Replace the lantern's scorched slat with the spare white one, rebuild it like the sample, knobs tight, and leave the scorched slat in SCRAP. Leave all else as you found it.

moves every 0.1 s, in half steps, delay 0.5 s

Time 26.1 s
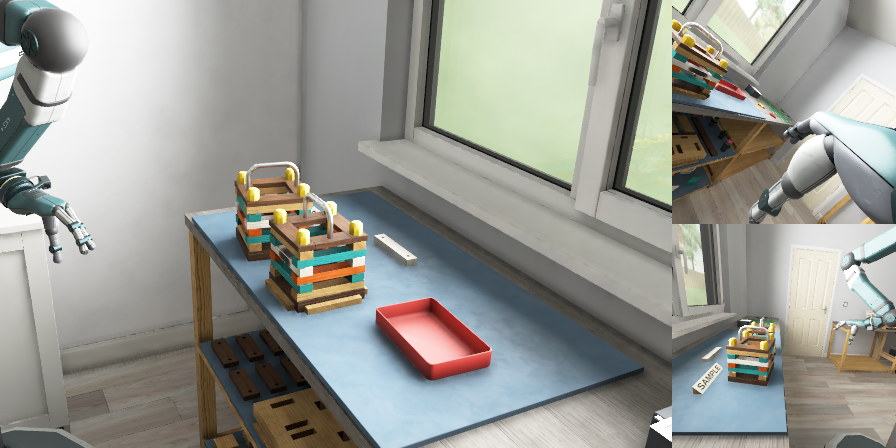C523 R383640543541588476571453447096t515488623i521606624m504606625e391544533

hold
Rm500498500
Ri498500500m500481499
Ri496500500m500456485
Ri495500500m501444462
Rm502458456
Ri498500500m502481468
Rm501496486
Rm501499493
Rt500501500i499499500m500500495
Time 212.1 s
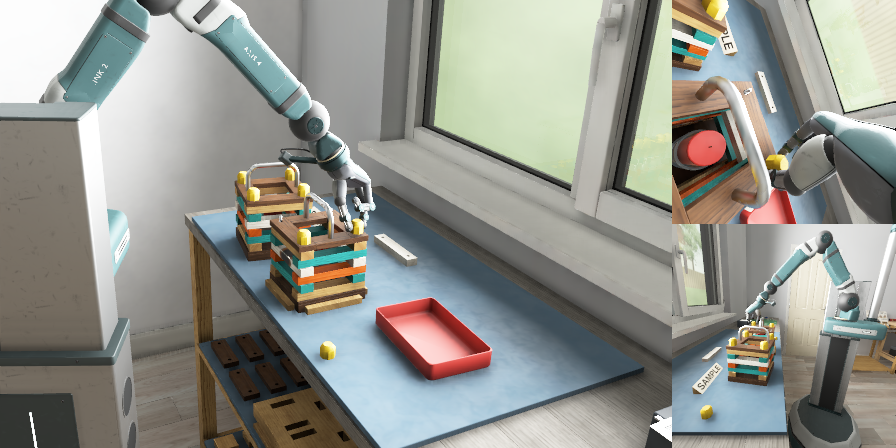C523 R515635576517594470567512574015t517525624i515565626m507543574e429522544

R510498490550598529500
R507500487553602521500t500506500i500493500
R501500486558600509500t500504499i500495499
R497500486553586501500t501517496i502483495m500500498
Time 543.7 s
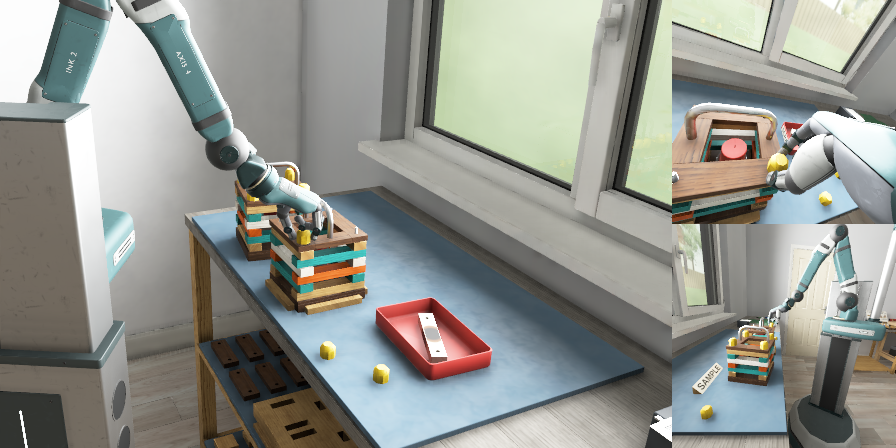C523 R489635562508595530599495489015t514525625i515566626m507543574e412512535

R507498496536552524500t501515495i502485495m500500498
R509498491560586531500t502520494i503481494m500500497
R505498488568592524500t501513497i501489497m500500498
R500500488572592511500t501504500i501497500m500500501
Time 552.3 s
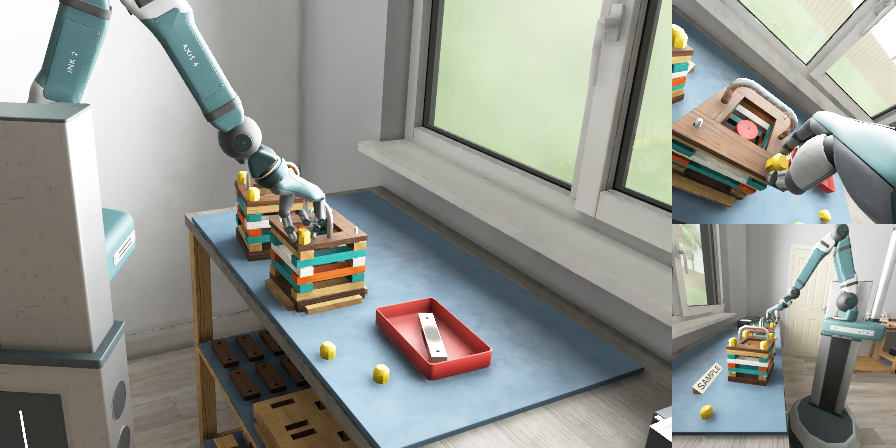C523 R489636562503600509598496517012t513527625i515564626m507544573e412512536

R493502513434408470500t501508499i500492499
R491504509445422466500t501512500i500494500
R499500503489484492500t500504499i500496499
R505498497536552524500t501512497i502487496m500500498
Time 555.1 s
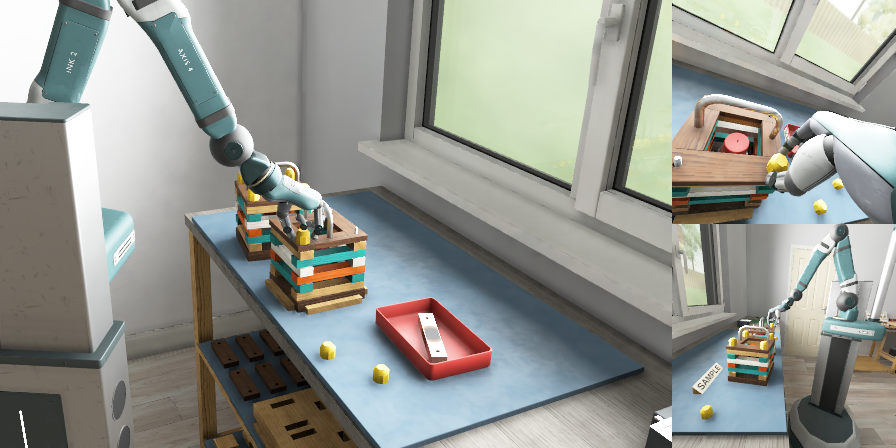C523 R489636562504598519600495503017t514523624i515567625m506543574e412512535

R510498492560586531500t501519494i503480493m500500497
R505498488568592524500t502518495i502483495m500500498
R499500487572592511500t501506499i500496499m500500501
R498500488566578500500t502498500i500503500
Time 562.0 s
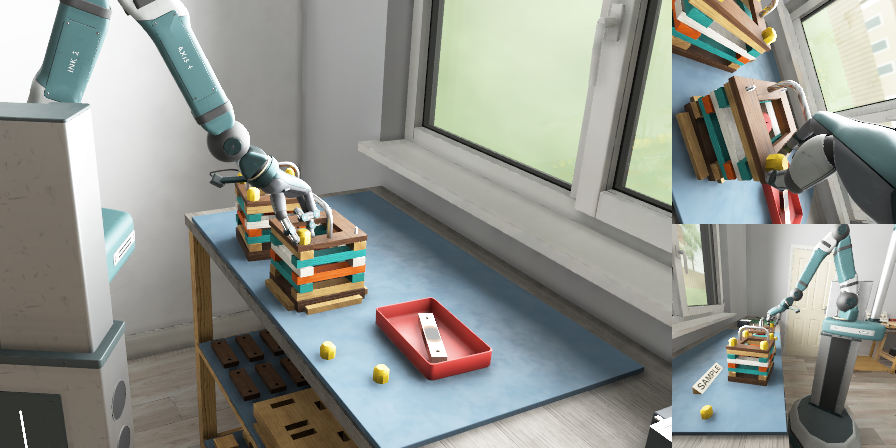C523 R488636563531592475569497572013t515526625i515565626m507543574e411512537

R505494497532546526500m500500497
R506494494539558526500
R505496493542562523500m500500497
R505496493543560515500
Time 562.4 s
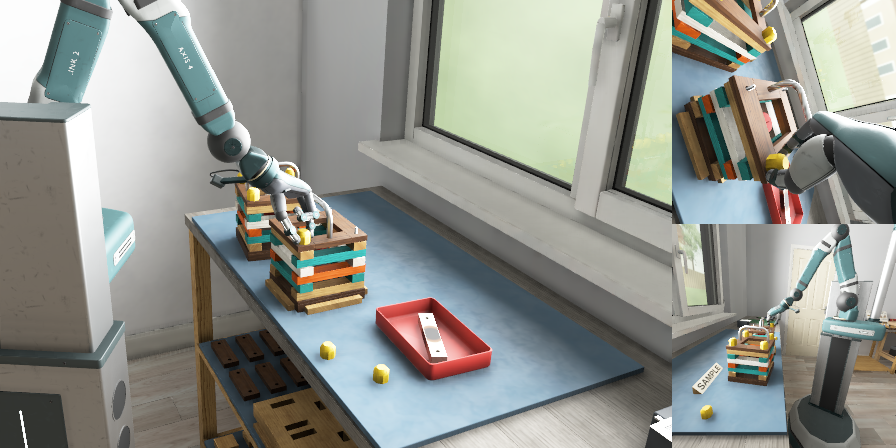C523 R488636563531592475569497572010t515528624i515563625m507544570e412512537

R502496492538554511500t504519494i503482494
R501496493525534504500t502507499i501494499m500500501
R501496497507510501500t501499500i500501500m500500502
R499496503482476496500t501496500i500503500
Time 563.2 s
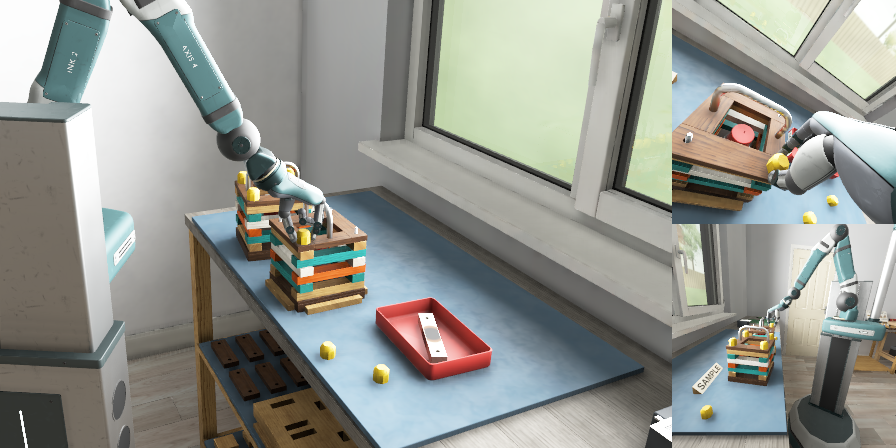C523 R489636562502599512599496512011t512528624i515564626m507544566e412512536

R492502507465448474500
R493502504479468482500t501505499i501495498
Rt501514497i502486495m500500498
Rt502523493i504478491m500500497
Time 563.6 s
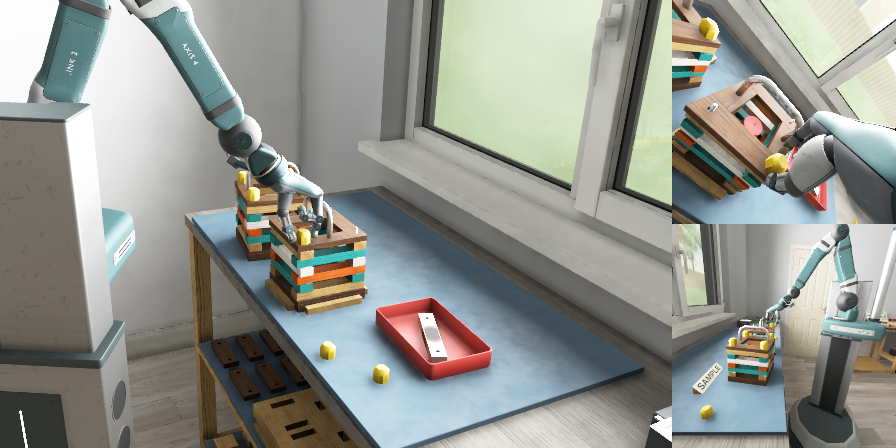C523 R489636562511599488588496548018t514523624i515569626m507544568e412512536

Rt502525492i504476490
Rm500500497
Ri503477491m500500497
R502496499509514509500m500500497
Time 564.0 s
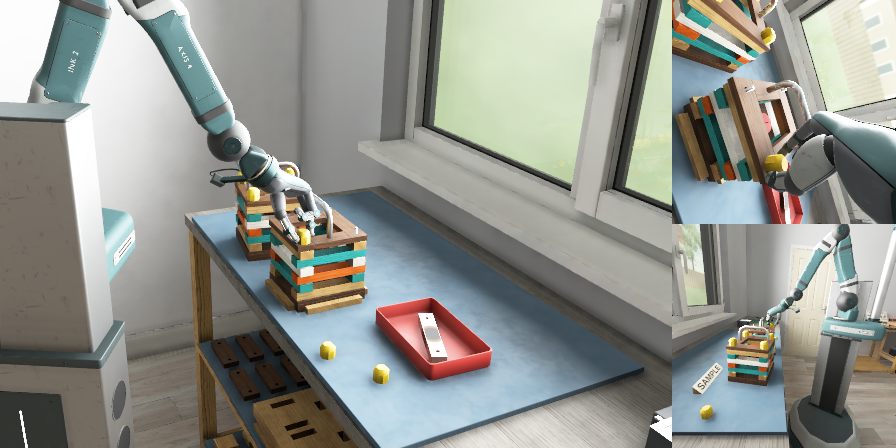C523 R488636563532591475569496573013t515525624i515564626m506544574e411512537

R505496497525536521500m500500497
R508494493538554527500
R507494492541562525500t504523492m500500497
R504496491543562520500
R504496491542558514500t505523492m500500497
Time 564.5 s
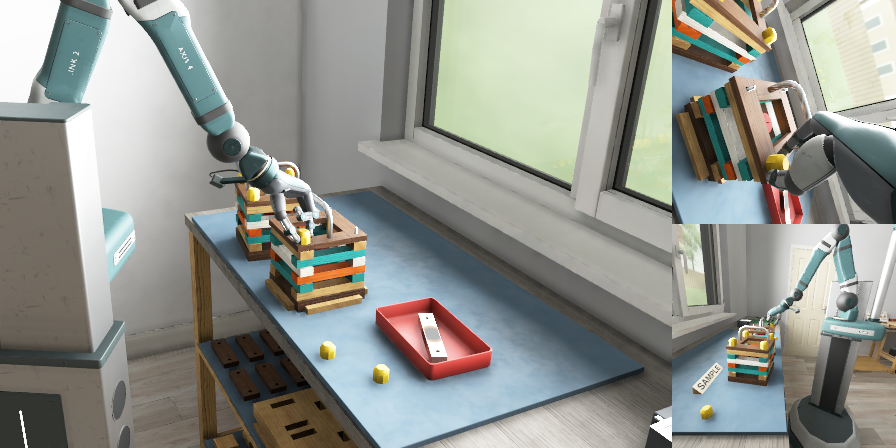C523 R488636563531592475569496573011t515528624i516563625m506544570e411512537

R502496492532546508500t503512497i502488496m500500499
R501496493517524502500t501500500i500499500m500500502
R499496498495494498500t501498500i500502500m500500502
R497496504471460493500t501496500i500504500
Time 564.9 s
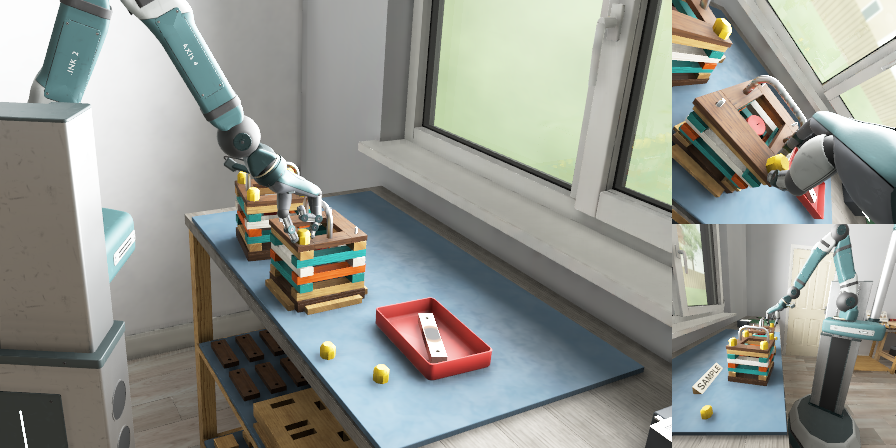C523 R489636563508599491590496543011t513527624i515563625m506544567e412512536

R497498506458440486500
R495500507455436481500
R493502508458440477500t502509500m500500508
R492504507462444473500t502506499i500495499
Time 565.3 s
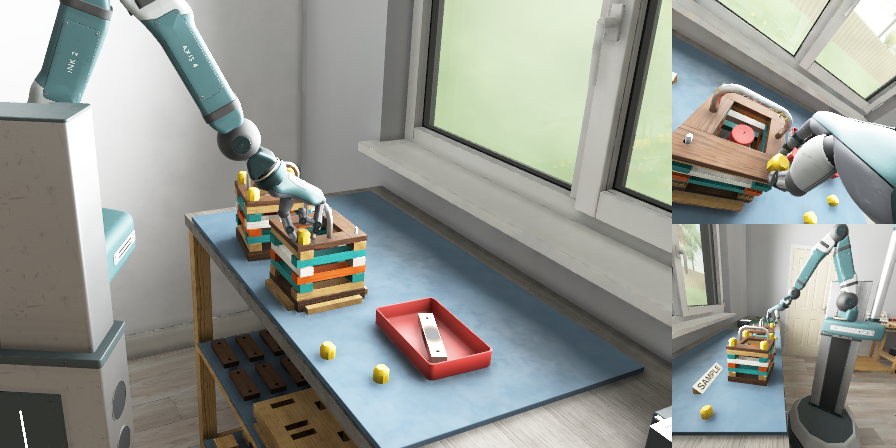C523 R489636562502599512599497512012t512527624i515563625m506544565e412512536

R493504504471458477500t503514497i502486496m500500504
R497502504487480489500t503521494i503478493m500500497
Rt502522493i504478492m500500497
Rt501523492i503478492m500500497
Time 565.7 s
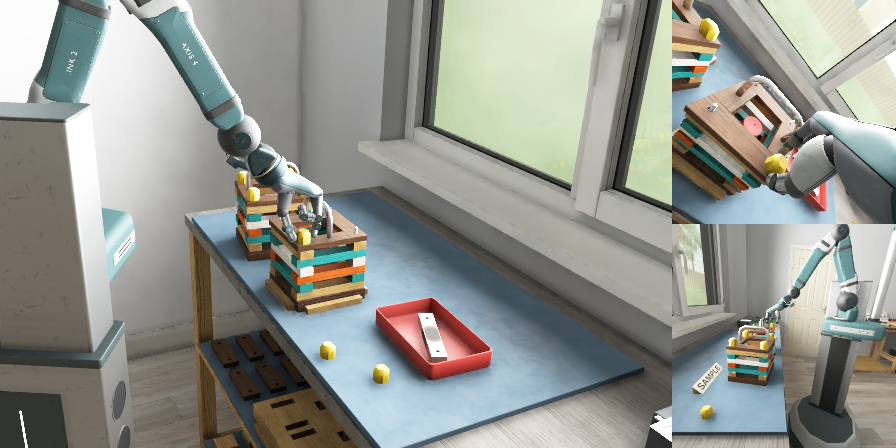C523 R489635562511599488588496548017t513523624i516567625m506544566e411512536

Rm500500497
R503498501509512509500m500500497
R507498496525536521500t500516495i502485495m500500497
R509496495538554527500t501513497i502488497m500500497
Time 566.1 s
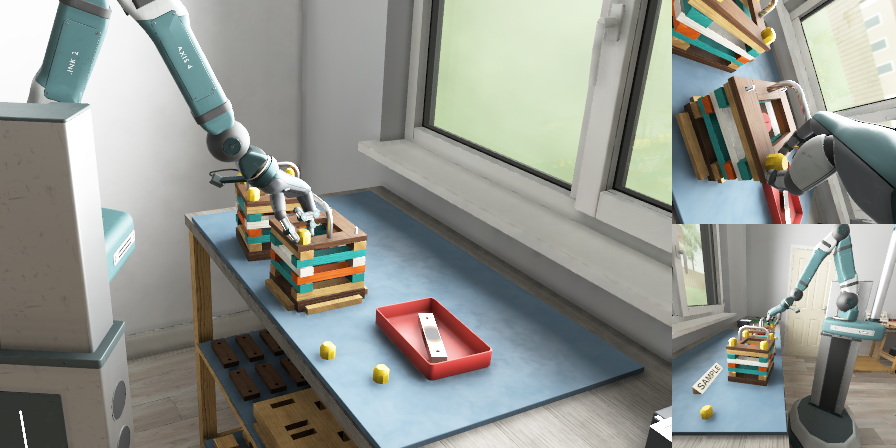C523 R488636563531591475569496572012t516527624i516564625m506544572e411512537

R508496493541562525500t502515496i502486496m500500497
R507496492543562520500t505518495i503484495
R502496492542560514500t506521494i503483494m500501498
R501496493532546508500t504510498i501491498m500501500
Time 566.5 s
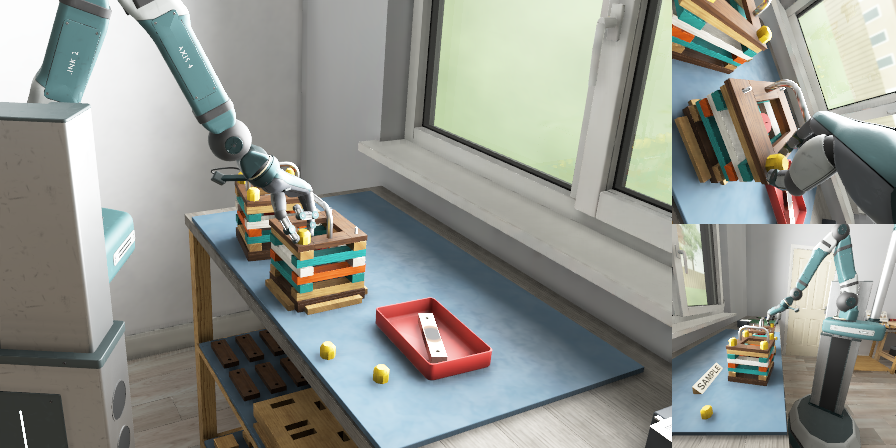C523 R488636563525594477574496567011t515528624i515564625m506544567e411512537

R501496493517524502500t500499500i499500500m500500501
R501496497494492497500t501497500i499502500
R499496503471460493500t501496500i500503500
R497498506457442487500
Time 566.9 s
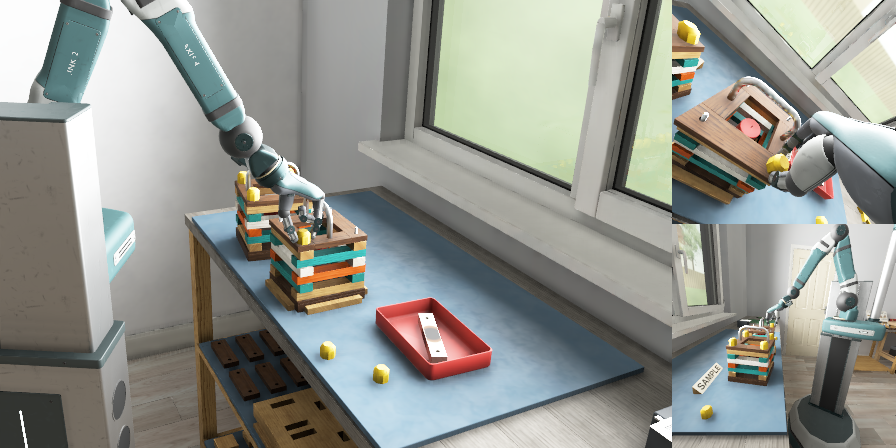C523 R489636563503600502596497527011t511528624i516563625m506544564e412512536

R495502507455436481500
R493502508458438477500t504506501i500496500m500500510
R492502507461444474500t503510501i499496500
R493502504471460477500t503507501i499496500
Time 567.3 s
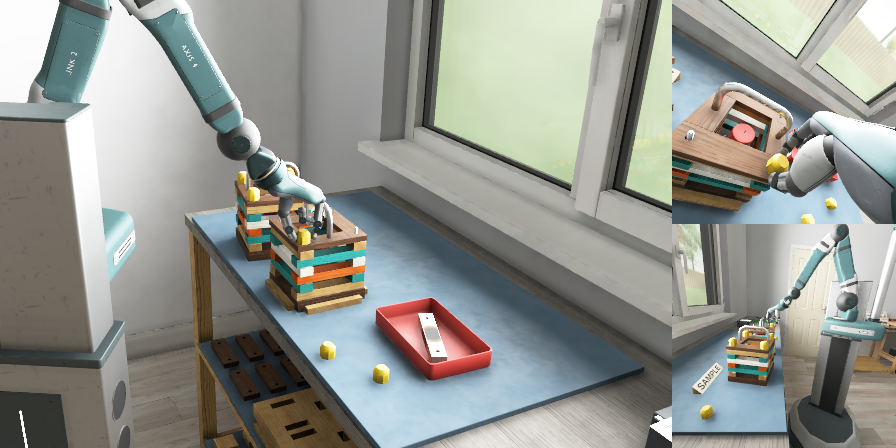C523 R489636562503600507598496520014t511525624i516566625m506544565e412512536

R497502504487480489500t501504499i500495499m500500502
Rt501513495i502485495m500500497
Rt502522491i504477491
Rt501518494i503484494m500500497
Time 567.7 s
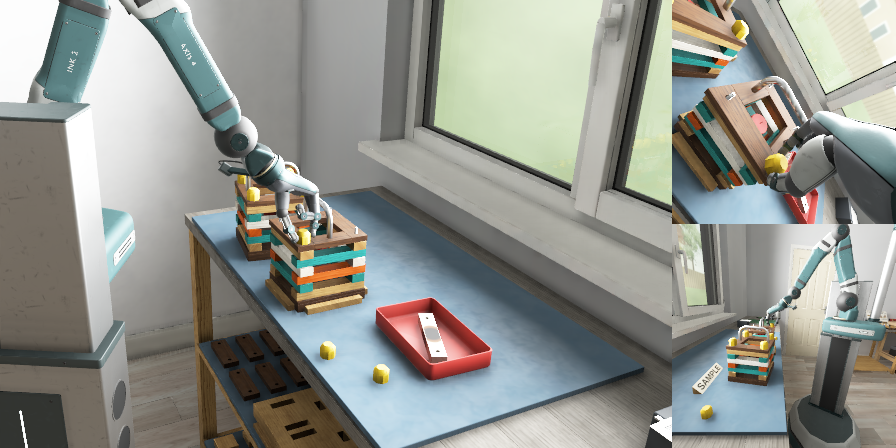C523 R489635563521596480578496562014t513525624i516566625m507543570e411512537

Rt500509498i501493498m500499500
Rt500500501i500501501m500500502
Rt500498501i499503501
Rt501496500i500505500
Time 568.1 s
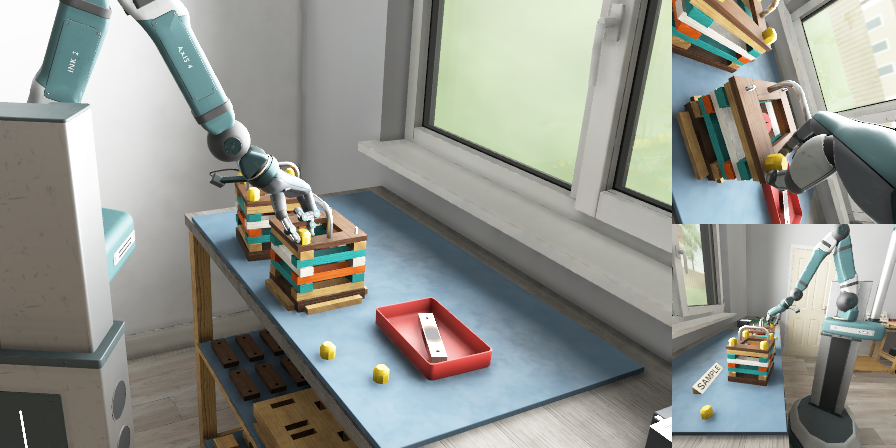C523 R489636563531591474569497573012t514527625i515564625m507544573e411512537

Rt501495500i500507500m500500501
Ri500505500
Rt501499500
hold
Rm499500501
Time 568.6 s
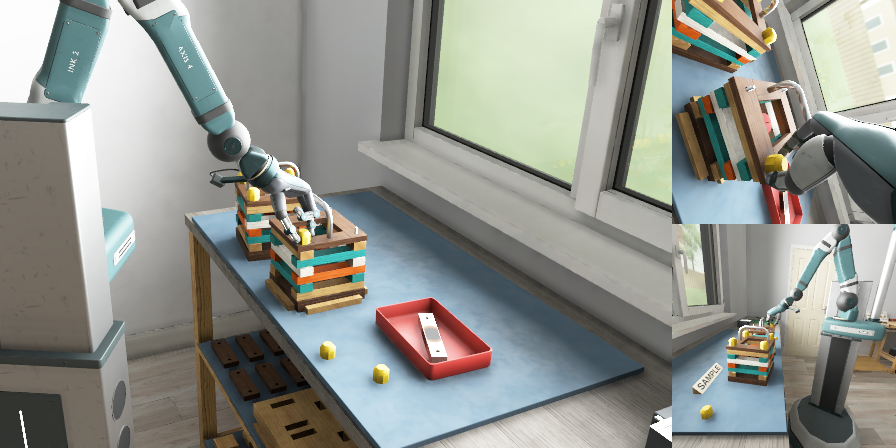C523 R488636563531592475569497573015t514525625i515565626m507543573e411512537

Rt500501500
R500488500
R497466499
R501442497500502500500t500499500i500502500
R508422493501506502500
R522442481505514504500
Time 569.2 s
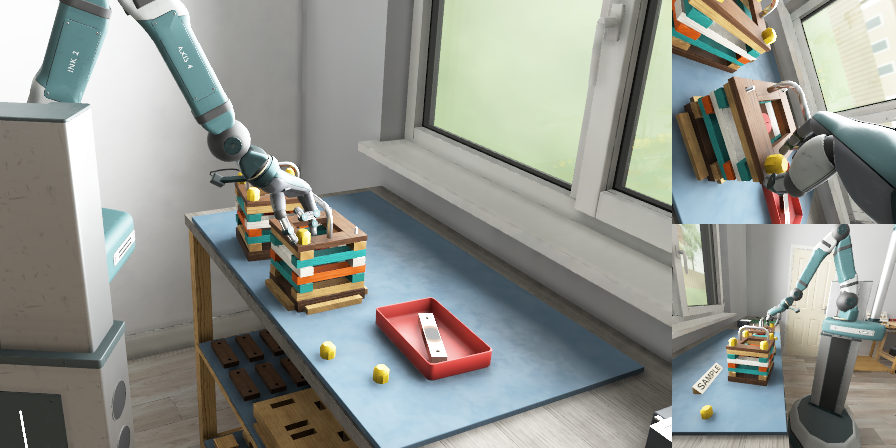C523 R488636563531592475569497573021t515521625i515571626m507543574e411512537

R540492464509524509500
R554532452510530510500
R555546447511532512500
R551546443512534509500
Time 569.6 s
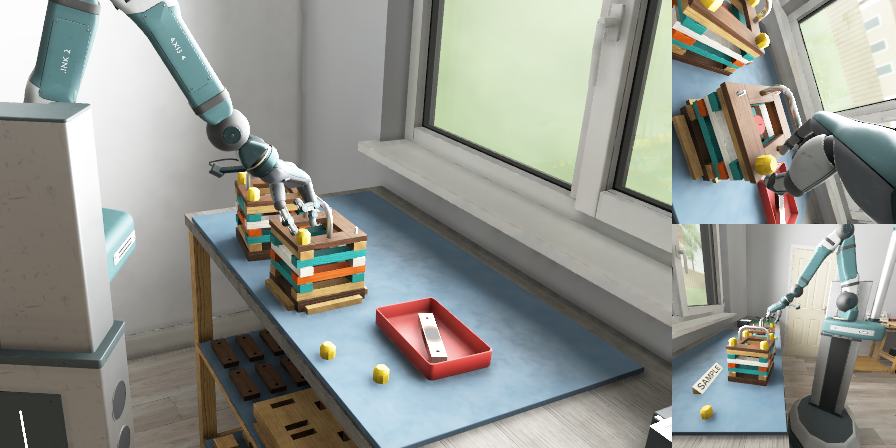C523 R488629563531592475569496572021t515522625i515572626m506543574e405510535

R549546439512534509500
R548546437512534509500
R546546434511534508500
R544546430511532508500
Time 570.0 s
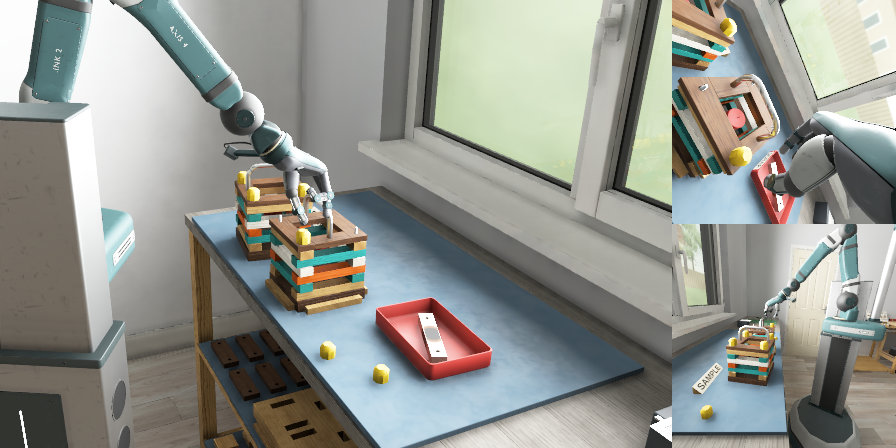C523 R496625556522595476580497560022t515521625i515573626m506543574e405510533

R541546430511532508500
R539546426511534508500
R538546424513534507500
R535546422512534505500
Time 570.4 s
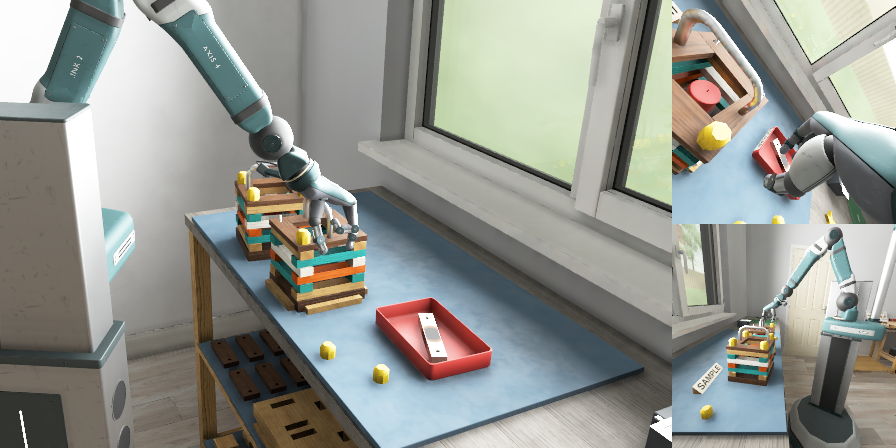C523 R506635545508598481592499538022t515521625i515573626m506543574e420515533

R532546421512534505500
R529544420512534505500
R526544418510534506500
R520540425509530504500
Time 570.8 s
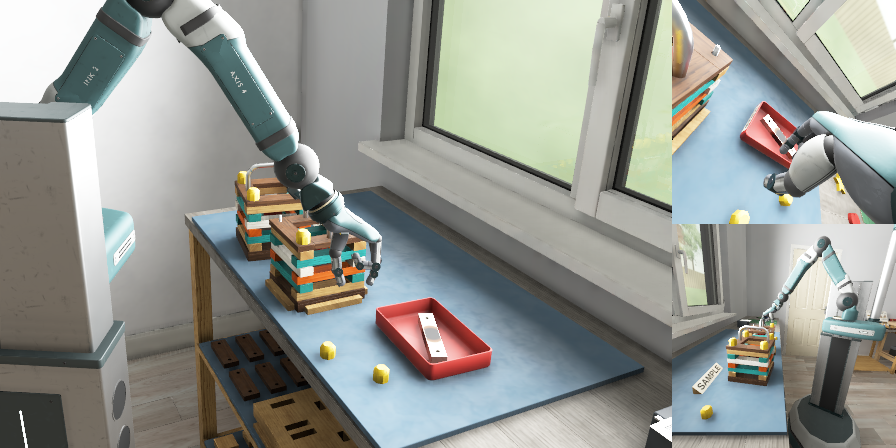C523 R515645530498599489599503514022t515521625i515573626m506543574e433522528

R515532439506522503500
R508520461504514503500
R504508482
hold
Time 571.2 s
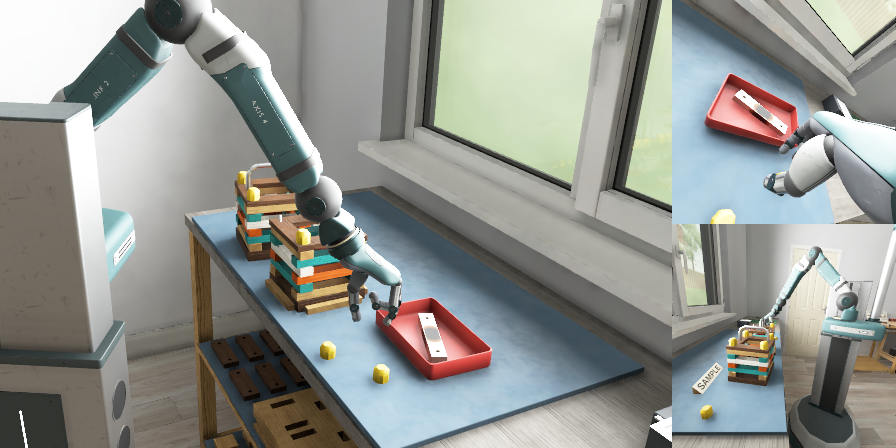C523 R522655515492600500599508489022t515521625i515573626m506543574e444530521

R499498498499500498500
hold
hold
R500518500496492500500
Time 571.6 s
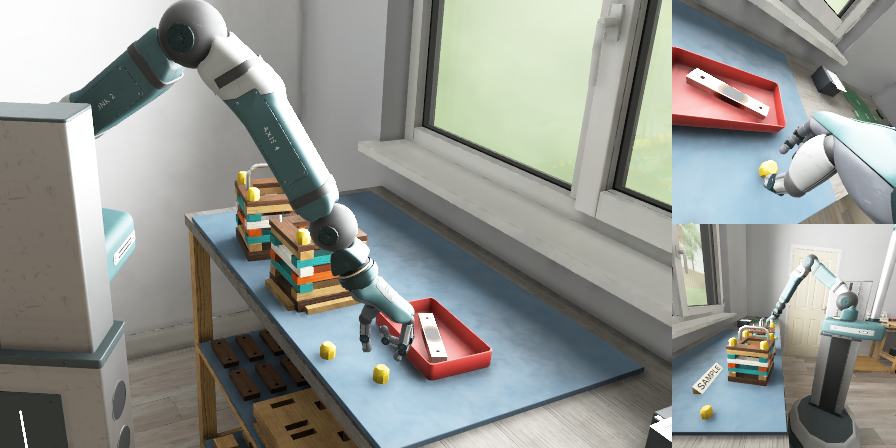C523 R525662502489599507595513472022t515521625i515573626m506543574e449537515

R500538500492484502500
R500546500492486502500
R500540500
R500524500500500500500
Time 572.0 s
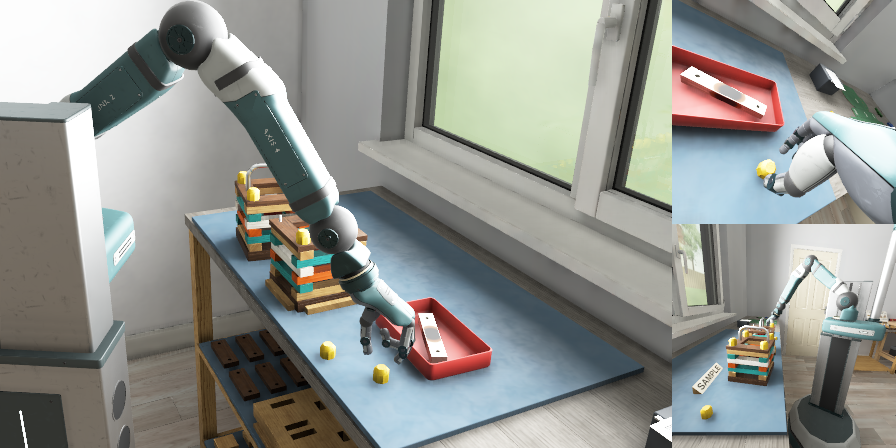C523 R525662502490599507595512472022t515521625i515573626m506543574e449537514

hold
hold
Rt500507500i500495500
hold
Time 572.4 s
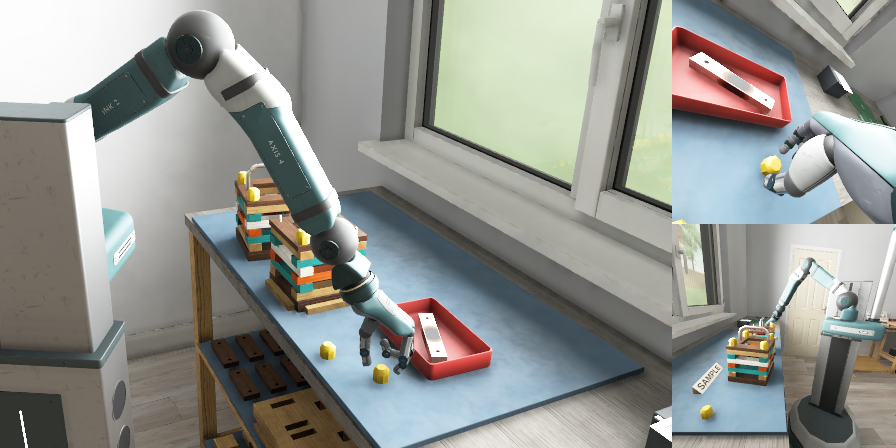C523 R525669501488599502597512479022t515521625i515573626m506543574e452541514

Rt500507500i500494500
Rt500506500i500494500
Rt500506500i500494500
Rt500502499i500497499
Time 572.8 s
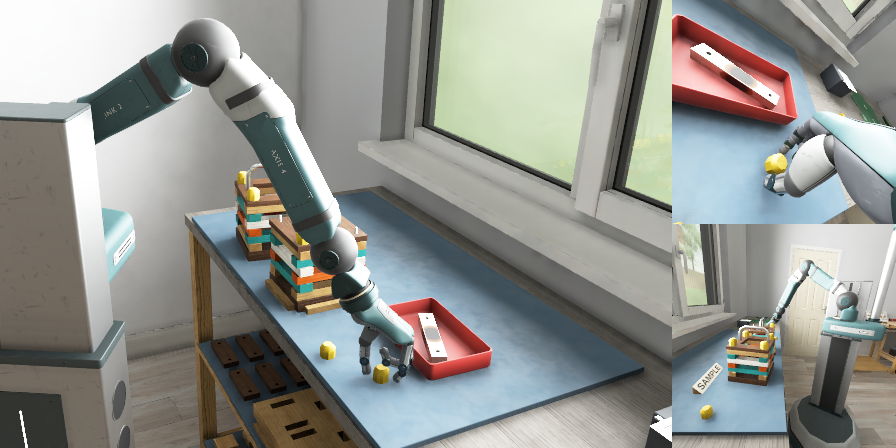C523 R525672501488599502597512479022t515521625i515572625m506543574e454543513

Rt501506498i501494498m500500498
Rt501510497i502490497m500500497
Rt501511497i501490497
Rt501511497i501489497m500500497
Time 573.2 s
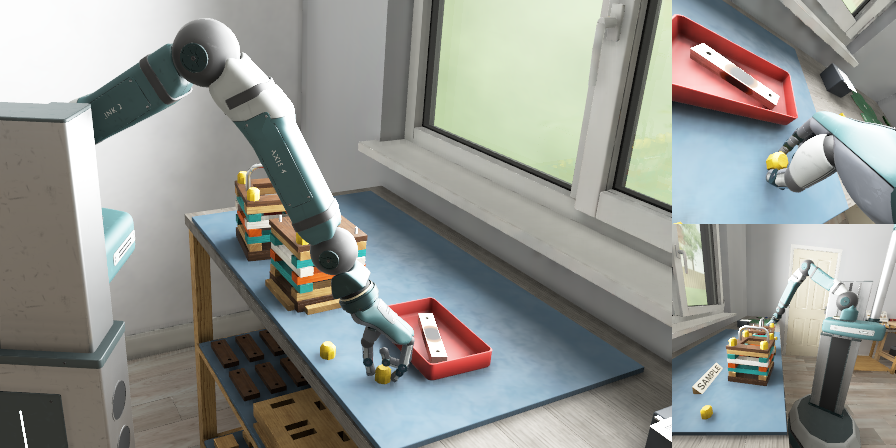C523 R525672501488599502597512479012t515528625i515567626m506543574e454543513

Rm500500497
Rm500500497
Rm500500497
hold
Rm500500497
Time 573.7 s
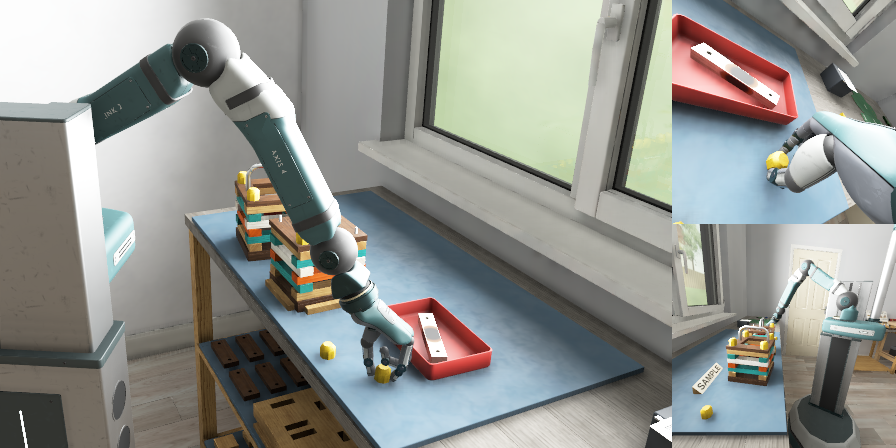C523 R525672501488599502597512479010t515530624i516566625m506543572e454543513

hold
Rm500500497
R500496500
R498478501
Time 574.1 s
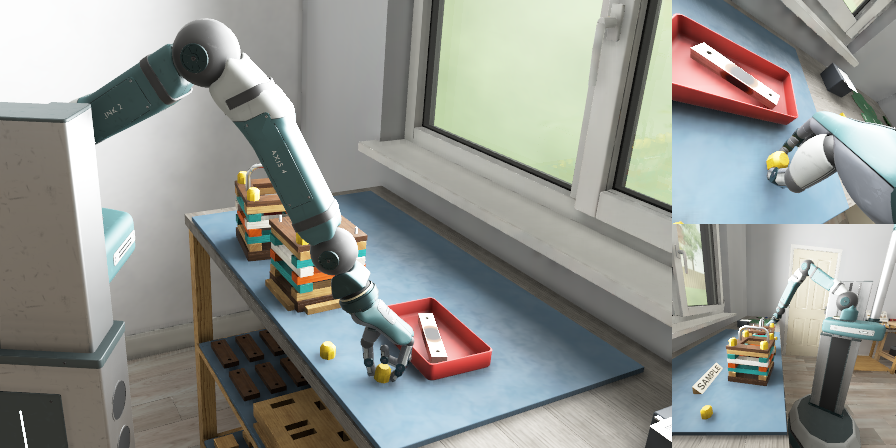C523 R525672501488599502597512479010t516530624i515566625m506544568e454543513

R499458507500498500500t500510497m500501498
R503448535500492500500
R507448567500486500500
R507452587500482500500
